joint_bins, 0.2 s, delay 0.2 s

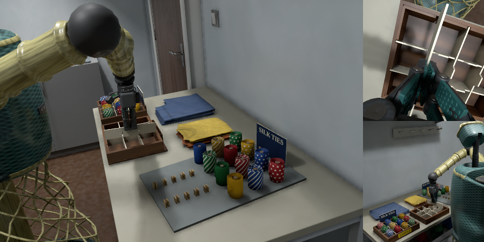R joints 113 19 66 125 103 65 -98, 495 72 114, -5 -2 -100, -27 96 0, 2. Torso joints 635. Base. Camera 720 -1089 630, -1 91 -41, 100 -3 -9

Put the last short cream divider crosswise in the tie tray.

127 127 127 128 126 127 129 0 128 128 128 128
